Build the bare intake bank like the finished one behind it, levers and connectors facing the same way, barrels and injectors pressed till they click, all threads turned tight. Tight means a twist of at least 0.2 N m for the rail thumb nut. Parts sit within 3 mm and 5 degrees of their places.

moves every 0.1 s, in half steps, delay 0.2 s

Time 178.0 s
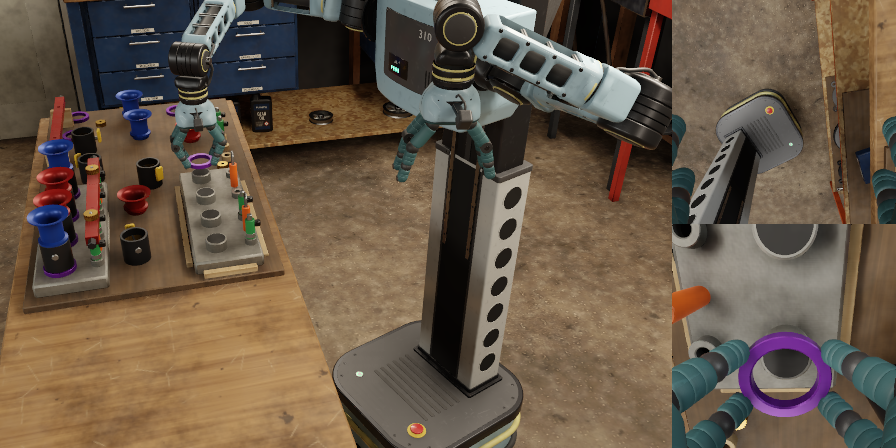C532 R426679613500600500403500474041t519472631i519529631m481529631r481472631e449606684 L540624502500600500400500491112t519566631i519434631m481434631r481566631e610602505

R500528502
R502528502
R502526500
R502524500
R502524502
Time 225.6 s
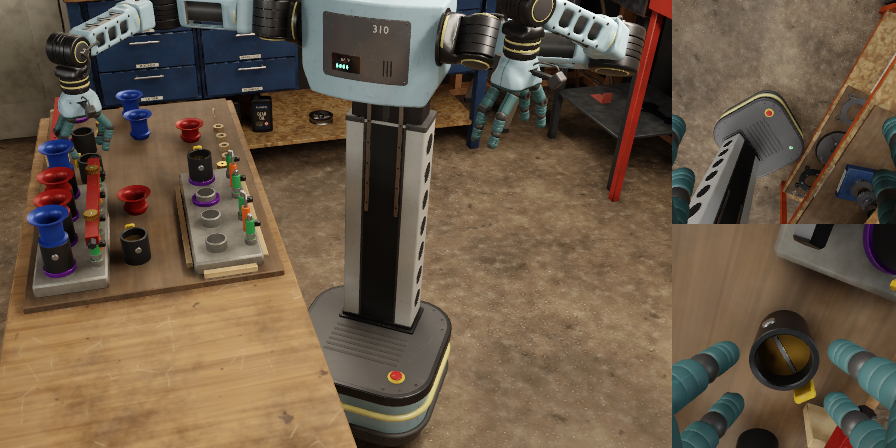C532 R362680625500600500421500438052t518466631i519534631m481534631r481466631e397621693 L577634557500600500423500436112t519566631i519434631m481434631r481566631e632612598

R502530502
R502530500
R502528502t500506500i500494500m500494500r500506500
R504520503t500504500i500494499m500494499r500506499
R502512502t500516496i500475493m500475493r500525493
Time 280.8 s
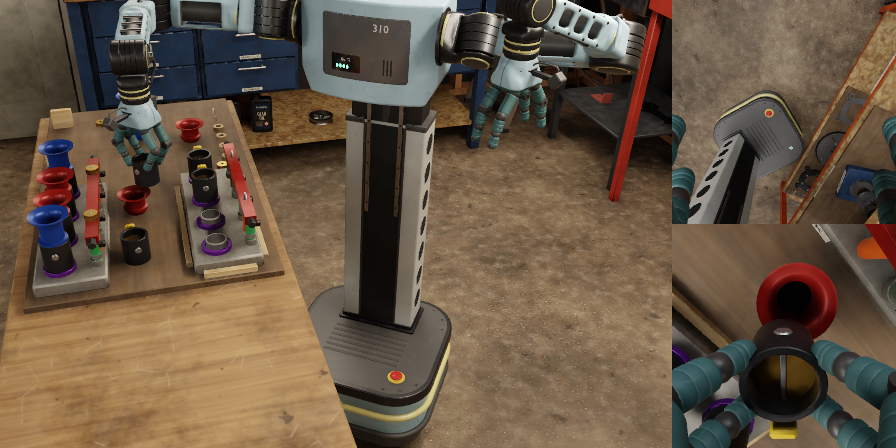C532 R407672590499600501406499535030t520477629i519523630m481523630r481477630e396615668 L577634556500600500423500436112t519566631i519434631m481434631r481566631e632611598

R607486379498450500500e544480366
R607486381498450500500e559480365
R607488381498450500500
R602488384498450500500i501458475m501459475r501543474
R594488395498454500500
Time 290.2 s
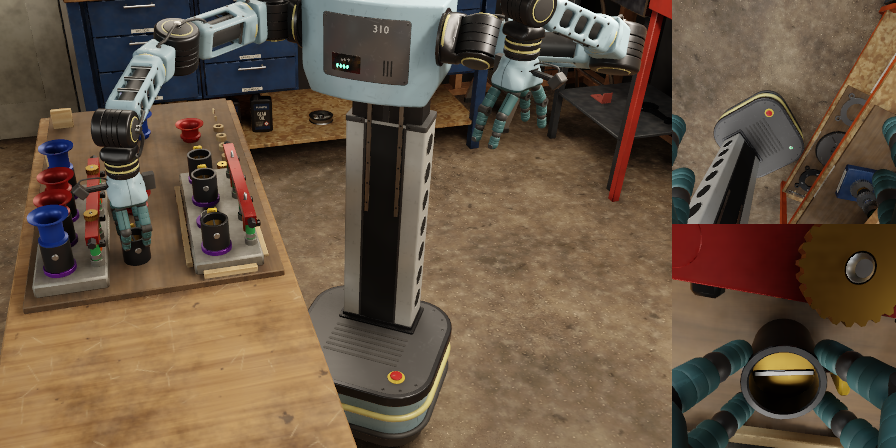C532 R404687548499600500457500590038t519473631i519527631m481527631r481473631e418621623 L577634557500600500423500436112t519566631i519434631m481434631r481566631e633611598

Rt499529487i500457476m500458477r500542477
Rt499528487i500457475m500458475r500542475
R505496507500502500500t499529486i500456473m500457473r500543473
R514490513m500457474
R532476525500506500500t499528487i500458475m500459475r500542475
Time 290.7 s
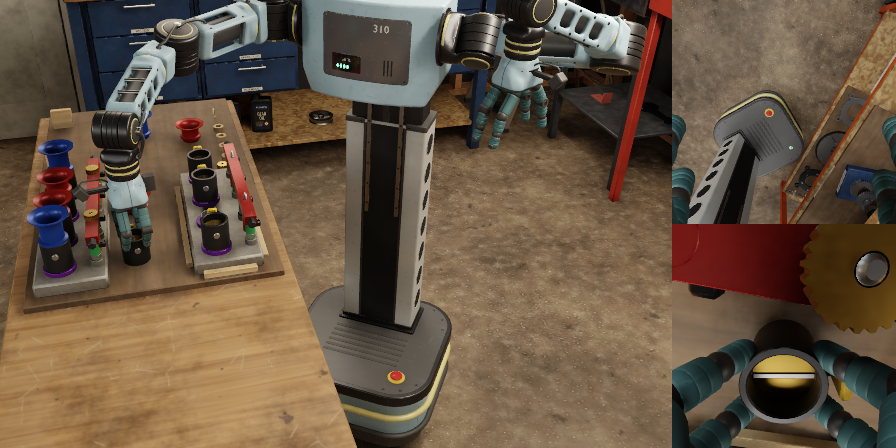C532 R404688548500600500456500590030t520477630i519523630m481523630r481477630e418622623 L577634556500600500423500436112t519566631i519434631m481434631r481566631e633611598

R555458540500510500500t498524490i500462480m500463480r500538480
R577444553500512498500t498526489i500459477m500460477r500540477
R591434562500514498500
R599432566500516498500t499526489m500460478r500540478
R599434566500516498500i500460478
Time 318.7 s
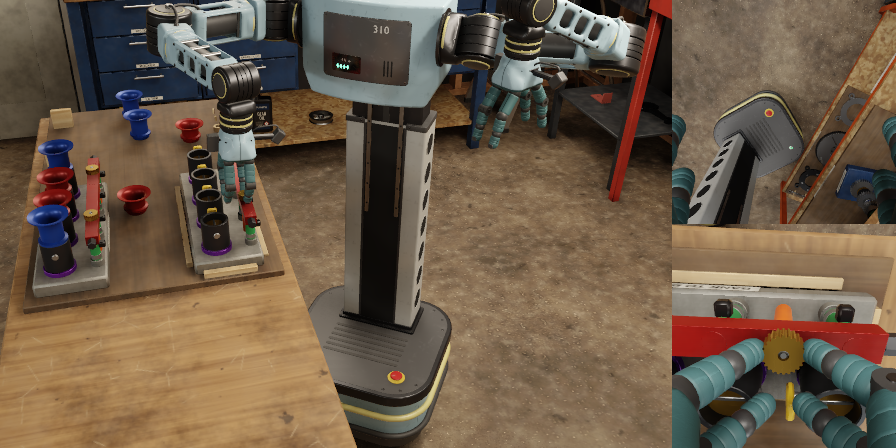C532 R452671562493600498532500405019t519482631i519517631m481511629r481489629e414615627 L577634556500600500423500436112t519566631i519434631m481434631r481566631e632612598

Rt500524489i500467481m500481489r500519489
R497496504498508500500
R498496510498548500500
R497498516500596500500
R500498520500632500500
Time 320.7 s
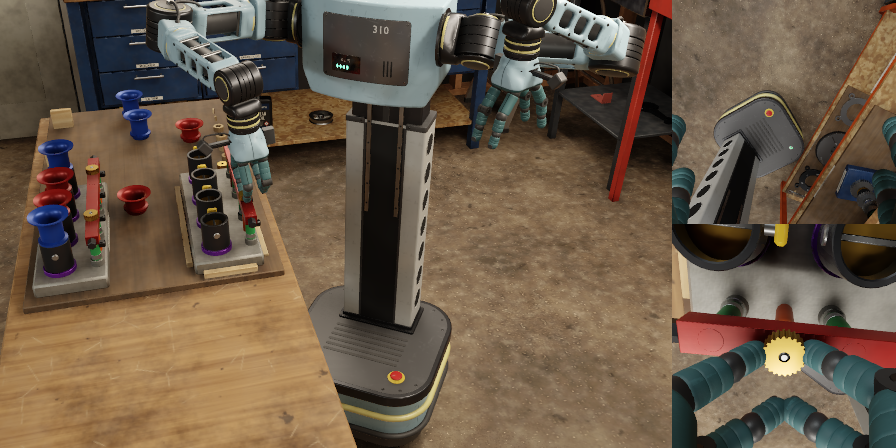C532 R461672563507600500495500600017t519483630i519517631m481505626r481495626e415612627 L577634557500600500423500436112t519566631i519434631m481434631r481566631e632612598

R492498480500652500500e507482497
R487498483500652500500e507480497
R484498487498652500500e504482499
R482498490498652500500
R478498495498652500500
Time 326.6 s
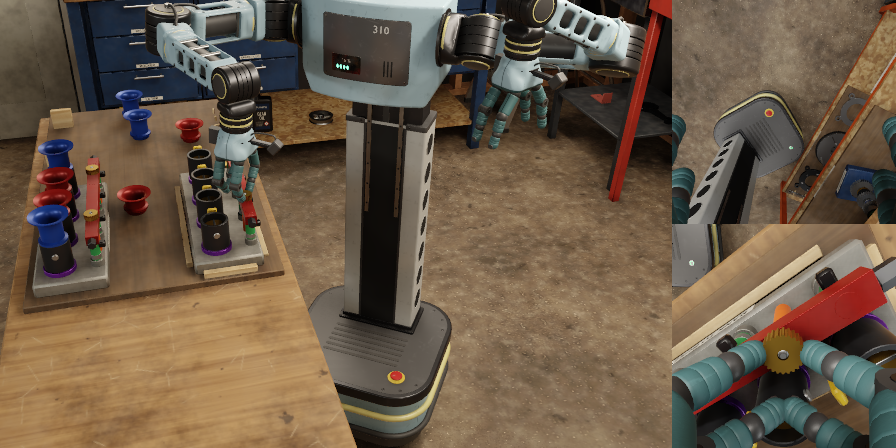C532 R453671566495600504439500421017t519483630i519517630m481505626r481495626e414614628 L577634556500600500423500436112t519566631i519434631m481434631r481566631e632612598

R520498512500652500500e502494498
R521498508500652500500e502492498
R522498505500652500500
R521498498500652500500
R520498494498652500500
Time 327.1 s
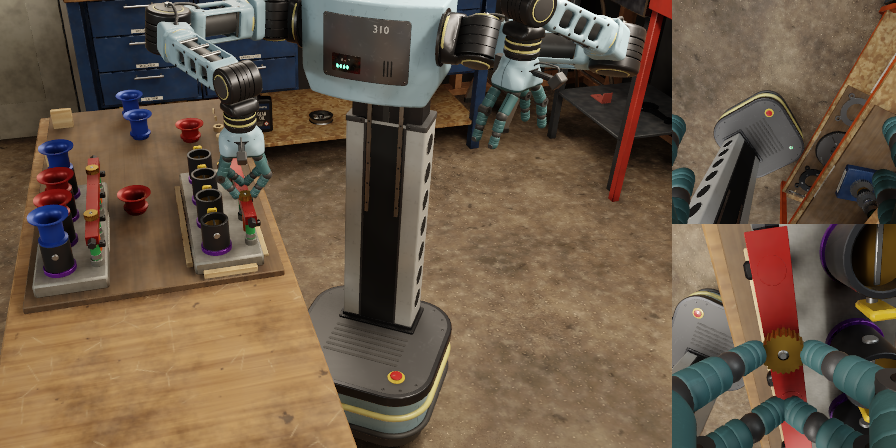C532 R457671568500600507400500508017t519483630i519517630m481505626r481495626e414613628 L577634556500600500423500436112t519566631i519434631m481434631r481566631e632612598

R517498489498652500500
R513498486498652500500
R510498484500652498500e505490497
R504498480500652498500
R500496480500652500500
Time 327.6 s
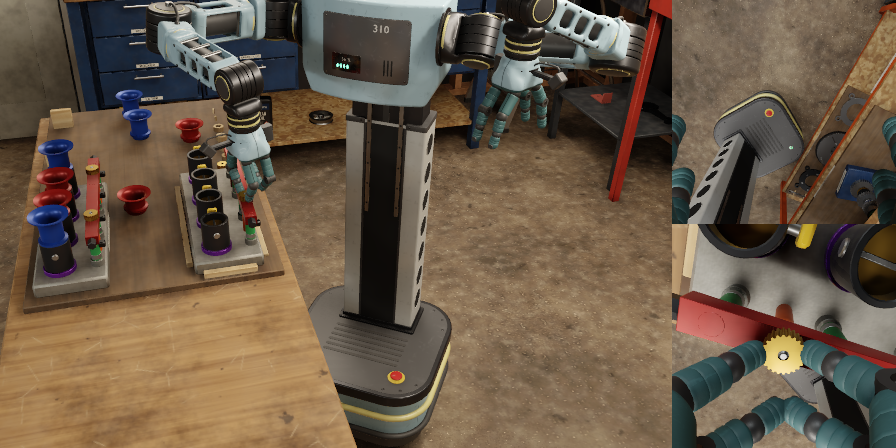C532 R460671565506600503463500593017t519483630i519517630m481505626r481495626e414613627 L577634556500600500423500436112t519566631i519434631m481434631r481566631e632612598

R496496481500652500500
R490498481498652500500
R487498485498652500500
R482498488500652500500e504482501
R479498492500652500500
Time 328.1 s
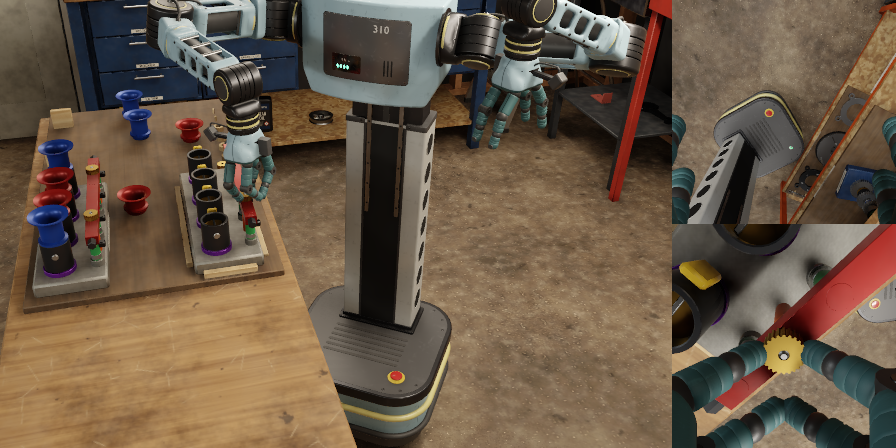C532 R460671560506600495566500575017t519483630i519517631m481505626r481495626e415611627 L577634556500600500423500436112t519566631i519434631m481434631r481566631e632612598

R478498497500652500500
R477498501500652500500t500516493i500474487m500486492r500514492
R478498506500652500500t500506498i500491497m500495498r500505498
R480498510500646500500t500499500i500501500m500501500r500499500
R484498509500610500500t500497500i500503500m500503500r500497500
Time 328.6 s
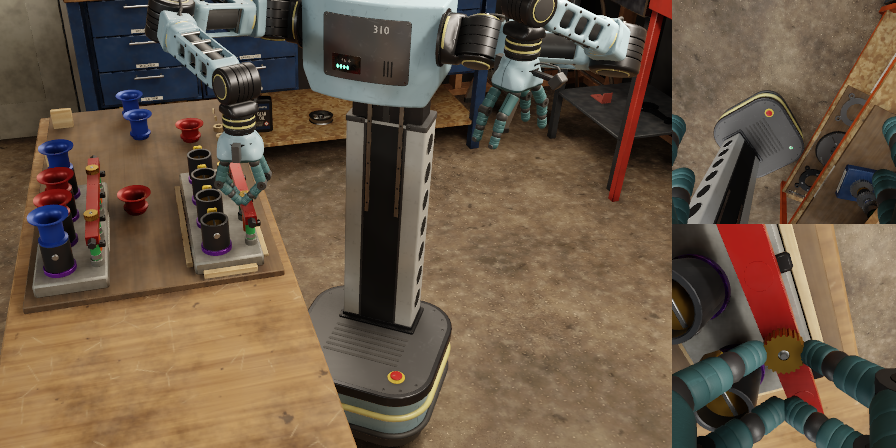C532 R455671559498600493593500464019t519483630i519518631m481506626r481494626e416607628 L577634556500600500423500436112t519566631i519434631m481434631r481566631e632612598

R490498508500568500500t500495500i500505500m500505500r500495500e504488499
R495496505500526500500t500493501i500506500m500512503r500488503
R500496502500492500500t500494501i500506500m500514504r500486504
R507496497500442500500t500497501i500503500m500513504r500487504
R513498495500398500500
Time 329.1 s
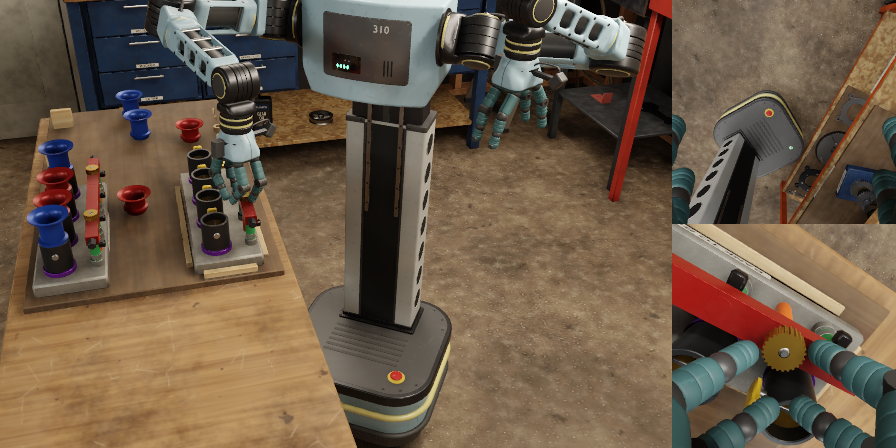C532 R453671560496600495575500434034t519475631i519525631m481518629r481482629e416605628 L577634556500600500423500436112t519566631i519434631m481434631r481566631e632612598

R517498495500366500500m500505501r500495501
R520498500500354500500r500497501
R520498504500350500500
R521500508500350500500
R518500512498350500500e498510500
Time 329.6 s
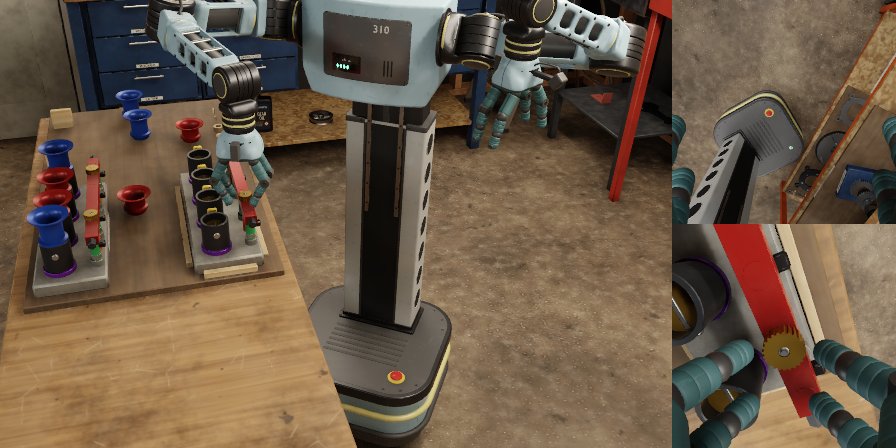C532 R457671559501600494599500514034t519475631i519525631m481524631r481476631e416608627 L577634556500600500423500436112t519566631i519434631m481434631r481566631e632612598

R517500516498350500500
R512498519498350500500
R510498522500350500500
R503500525500350500500
R499500524500350500500
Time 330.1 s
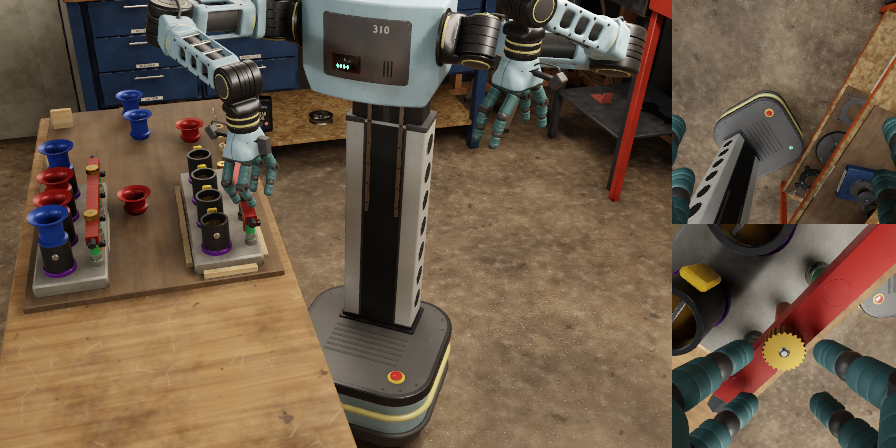C532 R460671562507600498533500594034t519475631i519525631m481524631r481475631e415611627 L577634556500600500423500436112t519566631i519434631m481434631r481566631e632612598

R493500523500350500500
R491500523500350500500
R486500519500350500500e500502500
R482498517500350500500
R479498512500350500500
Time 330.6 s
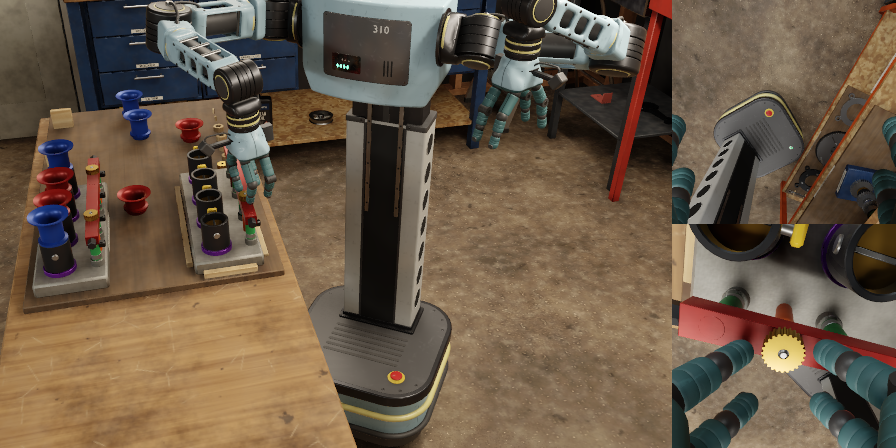C532 R459671566505600505431500573034t519475631i519525631m481524631r481475631e414613628 L577634556500600500423500436112t519566631i519434631m481434631r481566631e632612598

R478498510500350500500
R479500504500350500500
R478500499500348500500
R481500494500348500500
R482500490500350500500e503498496
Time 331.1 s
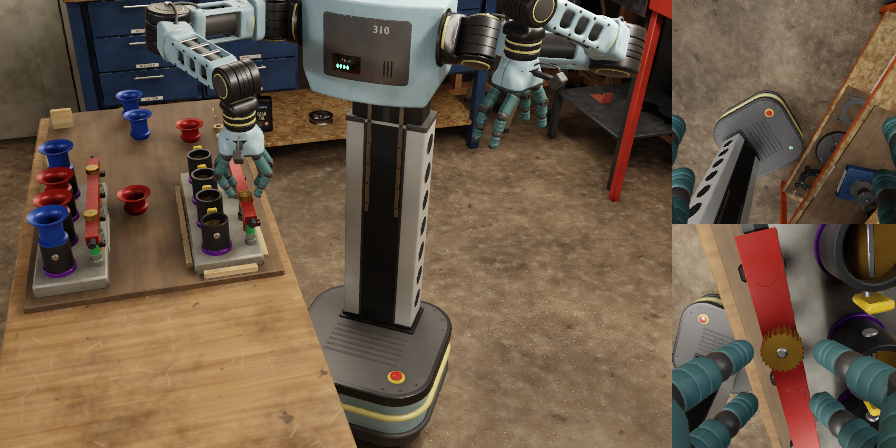C532 R454671567497600506408500461034t519475631i519525631m481524631r481475631e414614628 L577634556500600500423500436112t519566631i519434631m481434631r481566631e632612598

R484500487500350500500
R489498485500350500500
R493500484500350500500
R495500483500356500500t500506500i500494500m500495500r500506500
R499500485500392500500t500512500i500488500m500489500r500512500
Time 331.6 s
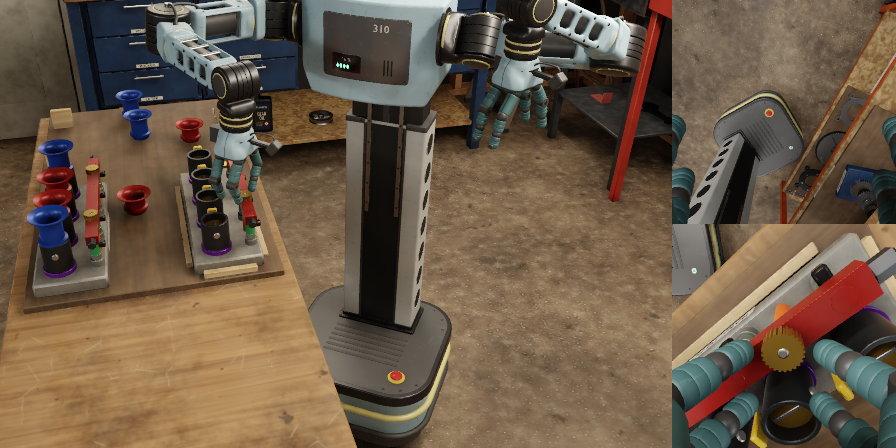C532 R452671564493600502481500402034t519475631i519525631m481524631r481475631e414614628 L577634556500600500423500436112t519566631i519434631m481434631r481566631e632612598

R500500492498432500500t500512500m500489500r500512500
Rt500504499i500495499m500495499r500505499
R500500502498488500500t500510495i500484493m500486494r500514493
Rt500518490i500472485m500476487r500524486
R500500502t500522489i500467481m500473484r500527483
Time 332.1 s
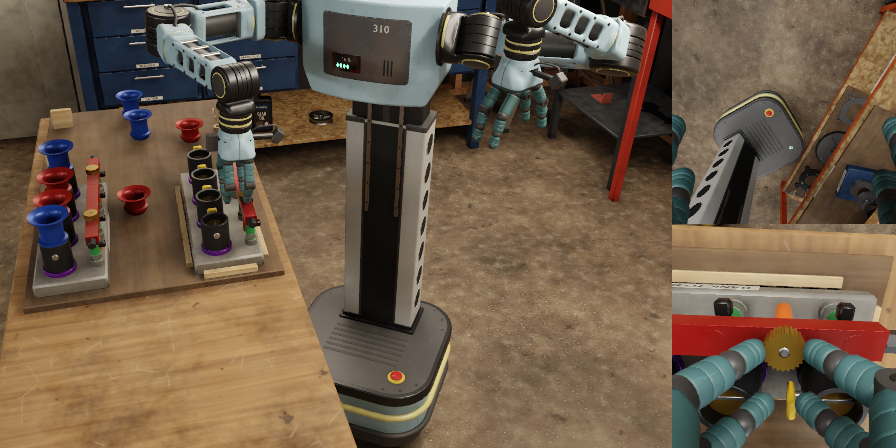C532 R452671562494600497532500405020t519482631i519518631m481513630r481487630e414615628 L577634557500600500423500436112t519566631i519434631m481434631r481566631e632612598

Ri500468482m500481488r500519488
Rt500523490i500467482m500480488r500520488
R499498506500526500500
R498498512500570500500
R498498518500610500500e502494498
R502498521500634500500e502492498
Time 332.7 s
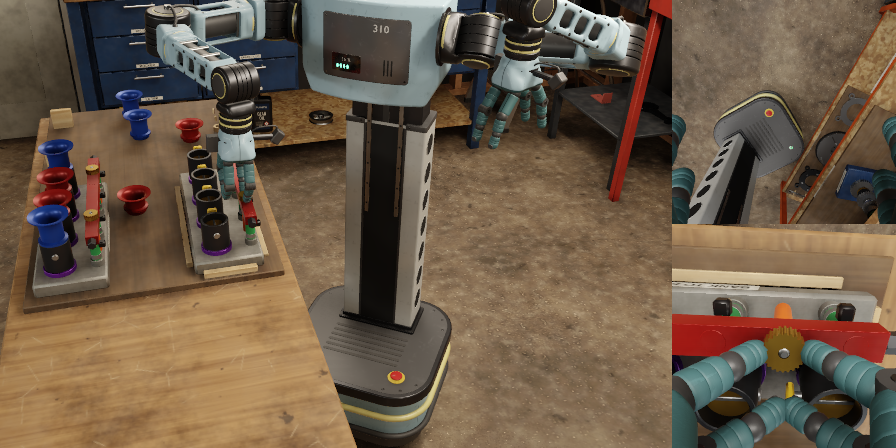C532 R452671562493600498525500403017t519483630i519517631m481506626r481495626e414615628 L577634556500600500423500436112t519566631i519434631m481434631r481566631e632612598

R506498522500642500500e502494498
R510498520500644500500e502496498
R513498517500644498500e503500496
R516498513500644498500e503500496
R518498510500644500500e502496498
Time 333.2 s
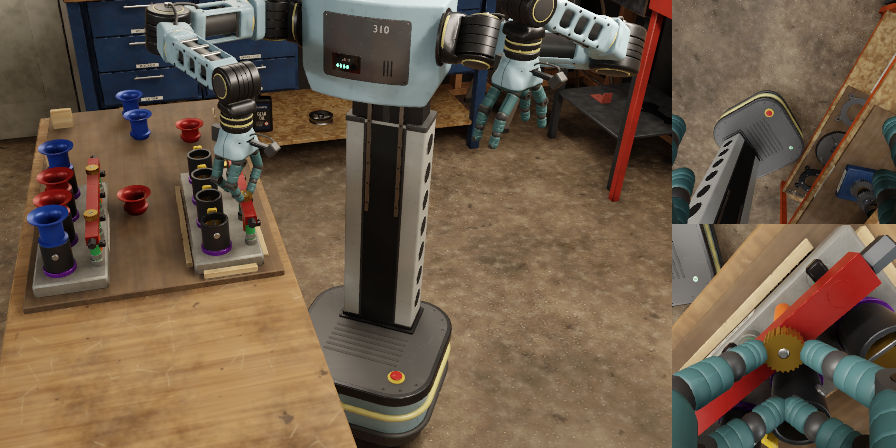C532 R453671566495600505427500431017t519483630i519517630m481506626r481495626e414614628 L577634556500600500423500436112t519566631i519434631m481434631r481566631e632612598

R519498506500644500500
R520498502500646500500
R519498498498646500500
R518498494498646500500
R517498489498644500500
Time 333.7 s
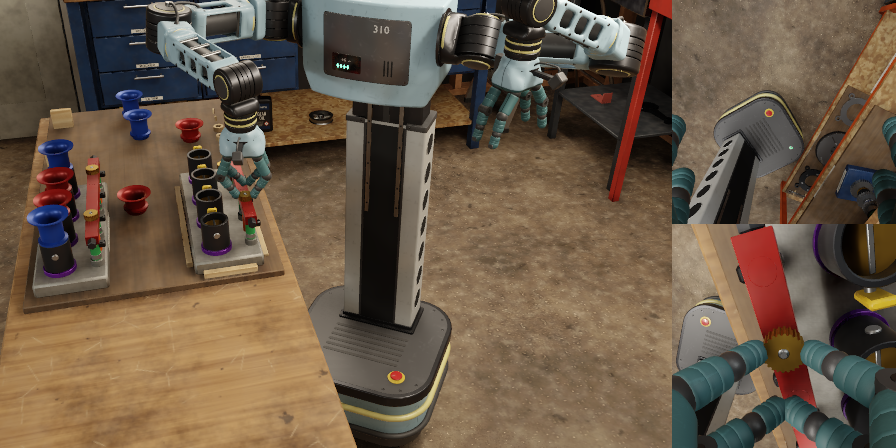C532 R458671567502600507404500529017t519483630i519517631m481506626r481495626e414613628 L577634556500600500423500436112t519566631i519434631m481434631r481566631e632612598

R513498486500644500500
R510498484500644500500e505490497
R504498482498644500500e502488500
R500498482498644500500e502488500
R495498483498644500500t500522490i500466481e502490500
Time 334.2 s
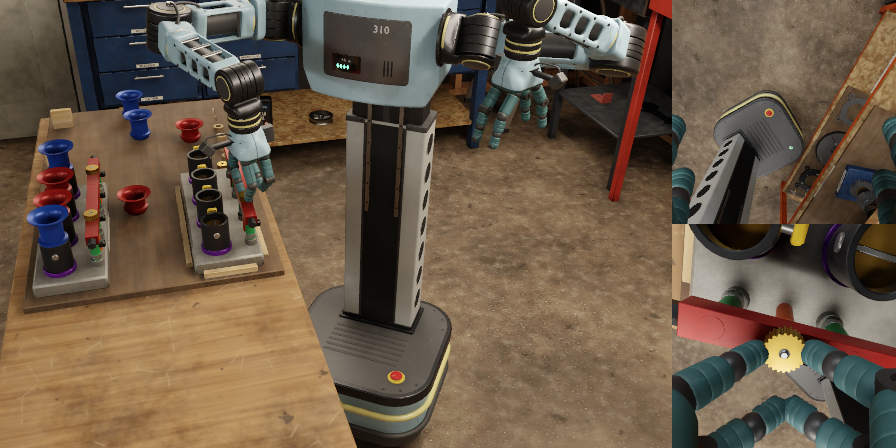C532 R461671564506600503468500595017t519484630i519517631m481506626r481495626e415612627 L577634556500600500423500436112t519566631i519434631m481434631r481566631e632612598

R491498484500644498500e505490497
R490498488500620500500
R493498492500576500500
hold
hold
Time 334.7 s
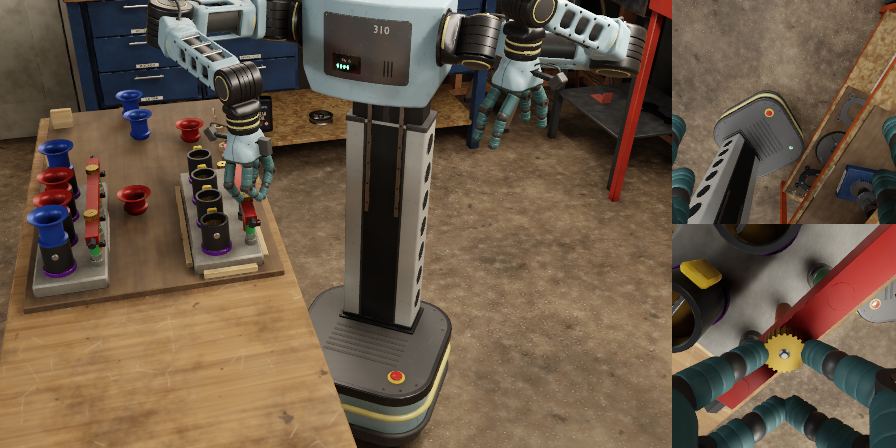C532 R460671560506600496561500580017t519484630i519517631m481506626r481495626e415610627 L577634556500600500423500436112t519566631i519434631m481434631r481566631e632612598

hold
hold
R496498501498526500500
R492498498498554500500
R491498496500576500500
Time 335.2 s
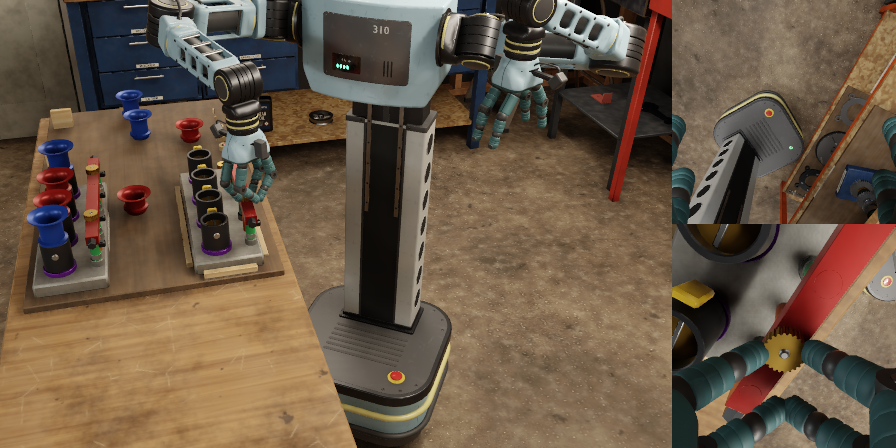C532 R460671560505600495569500572017t519484630i519517631m481506626r481495626e415610627 L577634556500600500423500436112t519566631i519434631m481434631r481566631e632612598

R488498498500578500500
R492498498500556500500
hold
R498498502500512500500
hold
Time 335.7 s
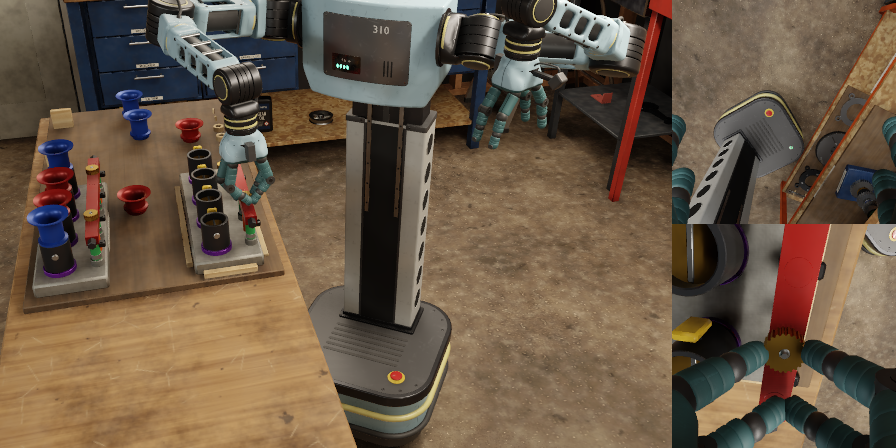C532 R458671559503600494593500537017t518484630i519517631m481506626r481495626e415609627 L577634556500600500423500436112t519566631i519434631m481434631r481566631e632612598

hold
hold
R498498502500518500500
R494498501500536500500
R492498500500550500500
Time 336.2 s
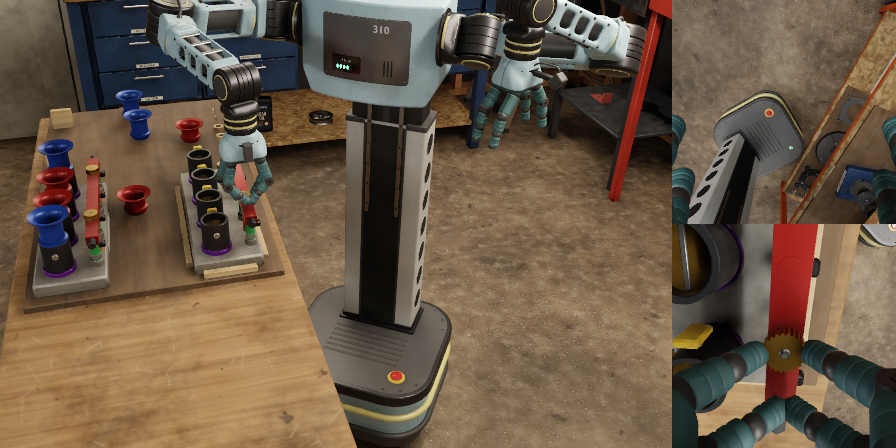C532 R458671559503600494595500533018t518484630i519517631m481506626r481495626e415609627 L577634556500600500423500436112t519566631i519434631m481434631r481566631e632612598

R491498502500550500500
R493498503500538500500
hold
hold
hold
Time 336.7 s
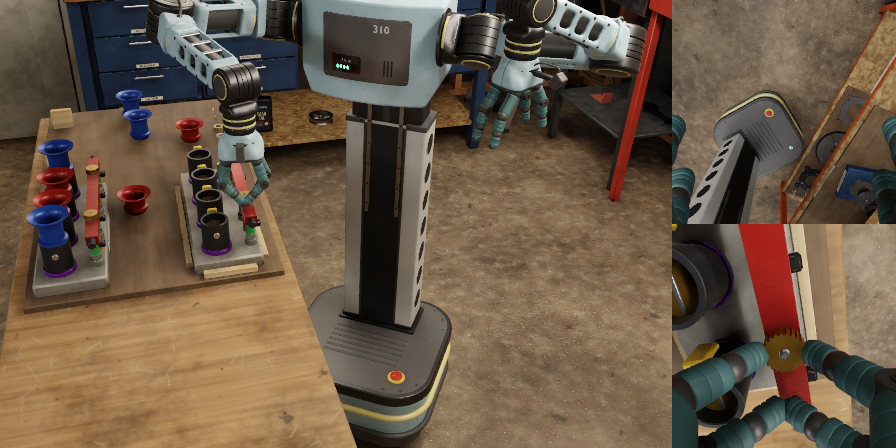C532 R456671559501600493600500506018t518483630i519517631m481506626r481495626e415609627 L577634556500600500423500436112t519566631i519434631m481434631r481566631e632612598

hold
R500500502t501511496i500481492m500490495r500510495
Rt500501500i500501500m500499500r500499500
Rt500498500i500502500m500502500r500498500
Rt500496500i500504500m500504500r500496500
R499498504t500492500i500507500m500511502r500489502
R499494504t501492500i500507500m500513503r500487503
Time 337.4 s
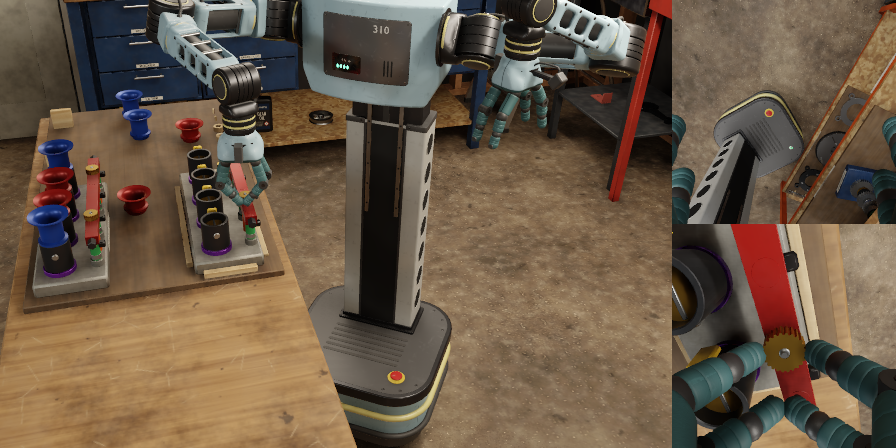C532 R456672559501600493600500503025t517480631i519521631m481509627r481492627e416609627 L577634556500600500423500436112t519566631i519434631m481434631r481566631e632612598

R500480502506500501500t501496500i500504500m500513503r500487503
R500464502514500501500i500501500m500510502r500490502
R500440502r500494502
R500426502m500504501r500496501
R500430502
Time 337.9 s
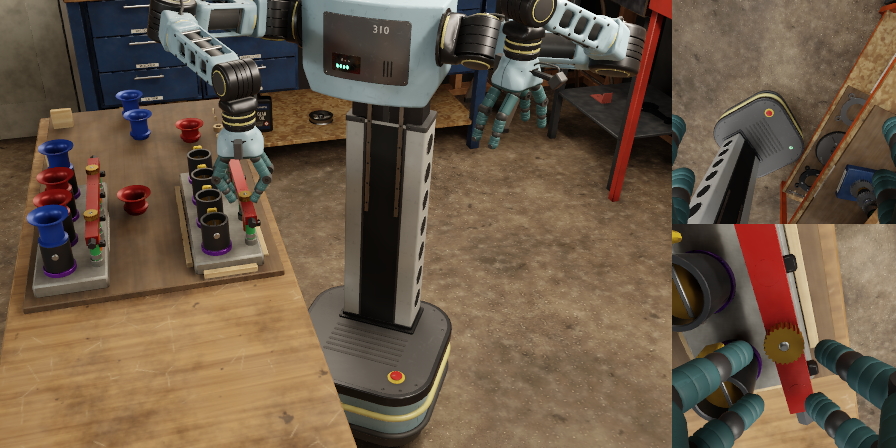C532 R456667559500600499600500503035t518474631i519526631m481523630r481478630e418607626 L577634556500600500423500436112t519566631i519434631m481434631r481566631e632612598

R497448504
R499470504
hold
hold
hold
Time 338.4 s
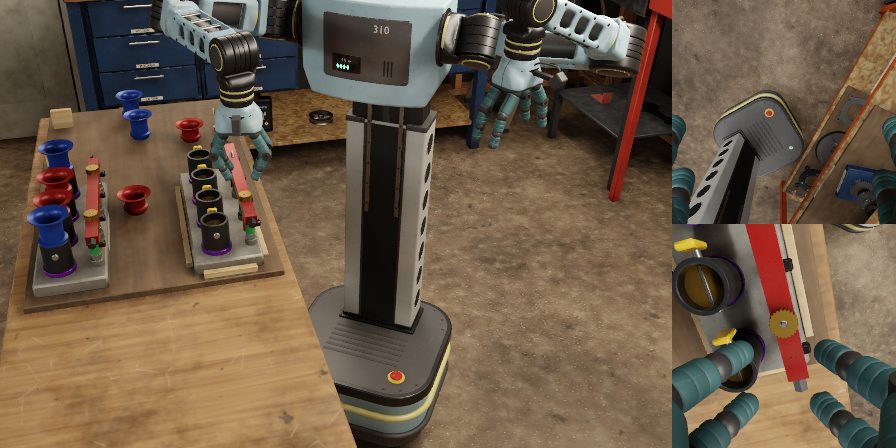C532 R457656559500600500600500503035t518475631i519526631m481525631r481476631e419603626 L577634556500600500423500436112t519566631i519434631m481434631r481566631e632612598

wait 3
R497500504
hold
hold
R497500504
hold
hold
B500503498
B500514490
B501528480
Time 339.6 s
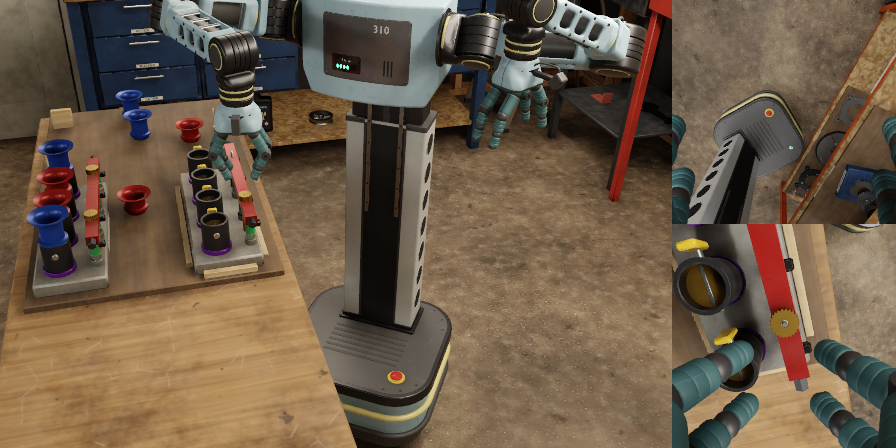C532 R456657559500600500600500503035t518475631i519526631m481525631r481476631e419603626 L577634556500600500423500436112t519566631i519434631m481434631r481566631e633612597

B502540471
B502548467
B502551465
B502548466
B501539471
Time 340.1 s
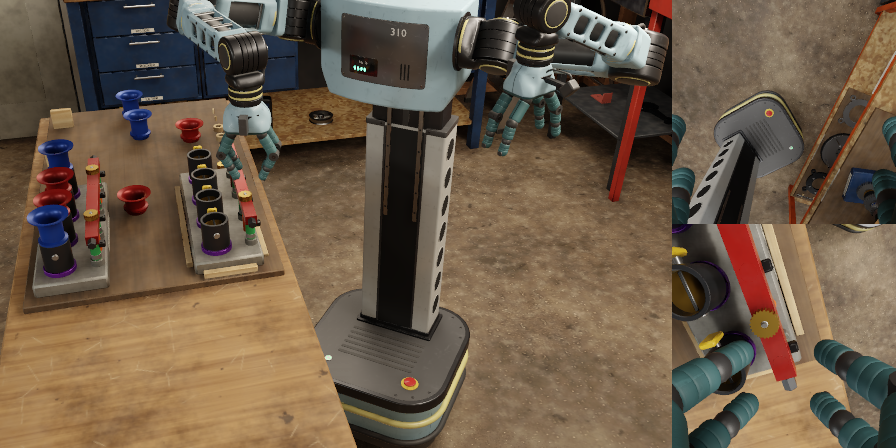C532 R465657558500600500600500493035t518475631i519526631m481525631r481476631e434603629 L585634543500600500417500444112t519566631i519434631m481434631r481566631e644612578

B501527480
B500513491
hold
hold
hold
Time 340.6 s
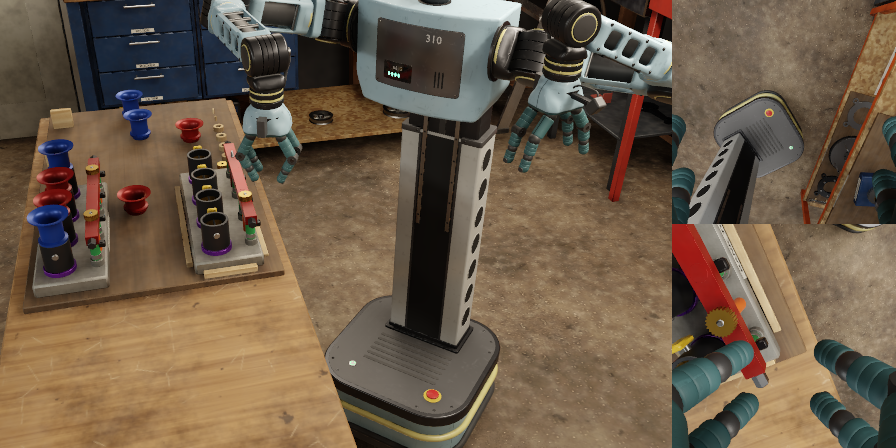C532 R469657557500600500599500487035t518475631i519526631m481525631r481476631e443603630 L588634535500600500413500450112t519566631i519434631m481434631r481566631e649612566

hold
hold
hold
hold
hold
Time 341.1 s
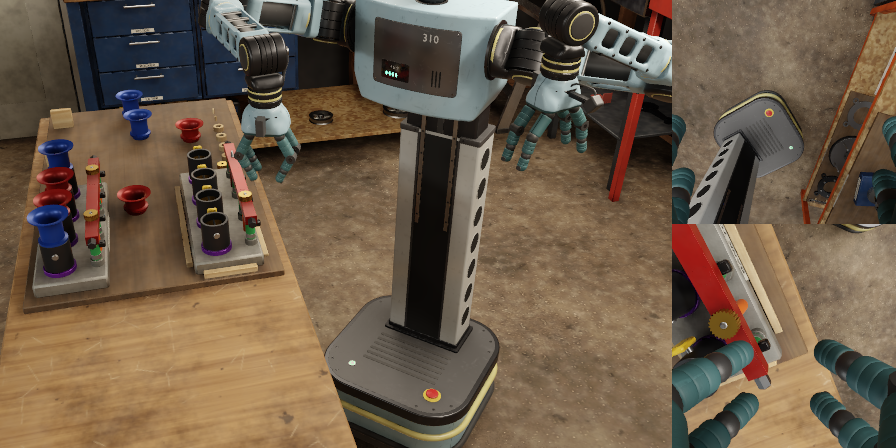C532 R469657557500600500599500487035t518475631i519526631m481525631r481476631e443603630 L588634535499600500414500450112t519566631i519434631m481434631r481566631e649612566

R492498519
R487498534t500499500i500501500m500501500r500498500
R472498566
R458498595
R446500620m500501500
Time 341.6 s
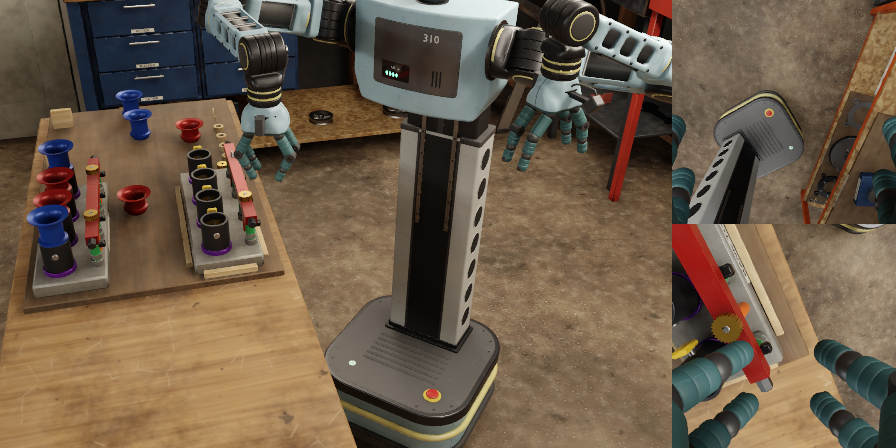C532 R468656560500600499599500487035t518474631i519526631m481525631r481475631e440603634 L588634535500600500414500450112t519566631i519434631m481434631r481566631e649612566

R441502633
R440502639
R440504639
R440508639
R440510639
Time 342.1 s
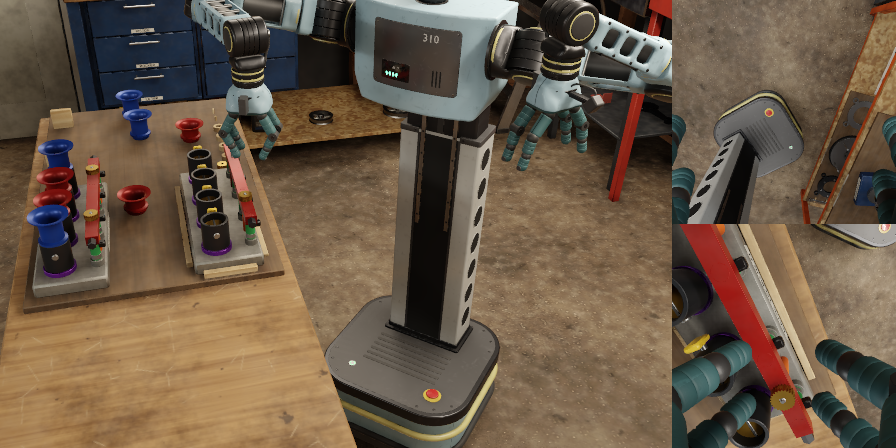C532 R455657588500600498599500487037t518474631i519526631m481526631r481474631e429606661 L587634535500600500414500450112t519566631i519434631m481434631r481566631e649612566

R440514639
R440518639
R441524637
R441530635
R445542627
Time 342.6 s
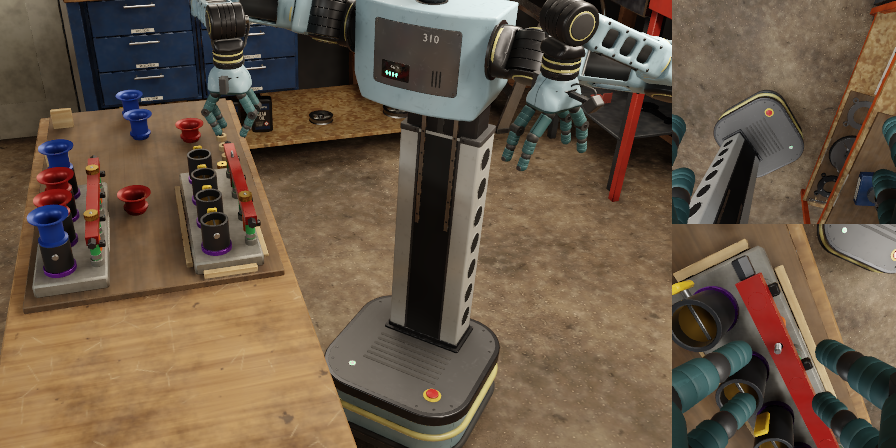C532 R442660616500600498599500487037t518474631i519526631m481526631r481474631e430617692 L587634535500600500414500450112t519566631i519434631m481434631r481566631e649612566

R451554614e564554605
R466570585504500501500e553546577
R479584553
R491592525
R498588510
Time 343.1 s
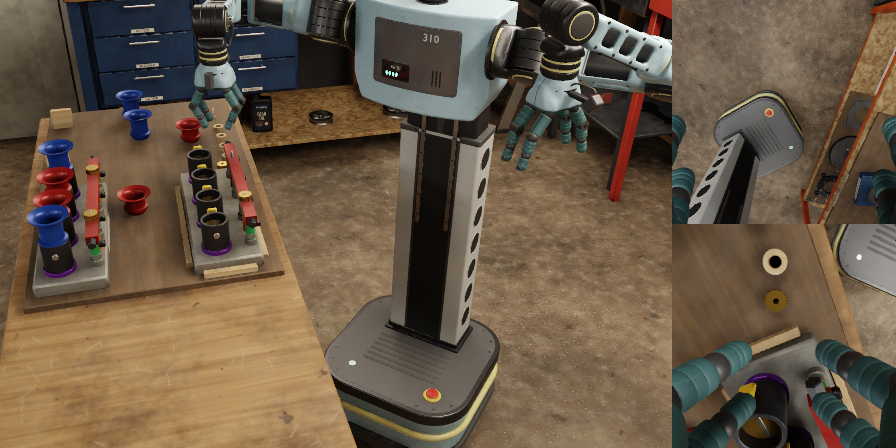C532 R433670637500600499599500487037t518474631i519526631m481526631r481474631e442627713 L587633535500600500414500450112t519566631i519434631m481434631r481566631e649612566

R501570504
R501548504
R501526504
hold
hold
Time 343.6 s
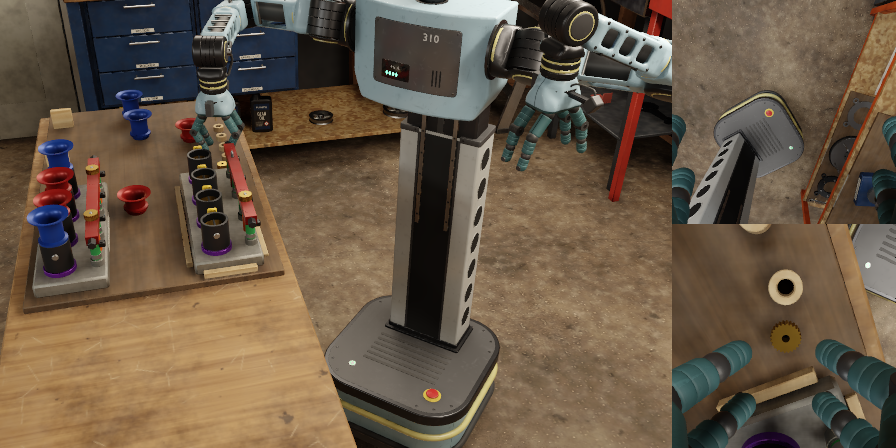C532 R432686638500600500599500487037t518474631i519526631m481526631r481474631e443627714 L587634535500600500414500450112t519566631i519434631m481434631r481566631e649612566

hold
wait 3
R502498498
hold
hold
hold
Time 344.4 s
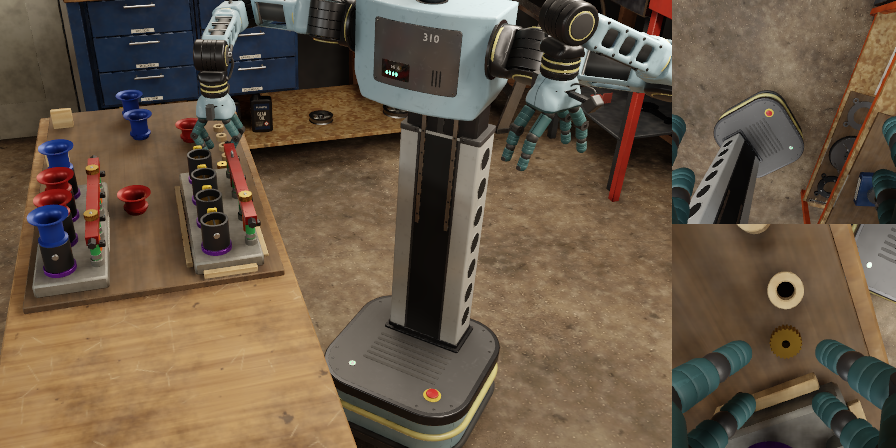C532 R433687638500600500599500487037t518474631i519526631m481526631r481474631e443627714 L587634535500600500414500450112t519566631i519434631m481434631r481566631e649612566

hold
Rt500505500i500495500m500495500r500504500
hold
Ri500495500r500504500
Rt500504500i500495500m500495500r500504500
Rt500504500i500495500m500495500r500504500
Rt500504500r500504500
